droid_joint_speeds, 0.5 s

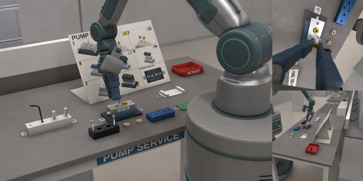R joints -31 46 100 7 50 -76, 449 275 86, -27 -6 -96, -94 -19 28, 15. Torso joints 253. Base. Camera -852 577 675, 88 -26 -39, -30 -95 -3

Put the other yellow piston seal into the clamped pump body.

[0.01, 0.11, -0.02, 0.03, -0.08, -0.04, 0.91, 0.000, 0.000, 0.000, 0.000]
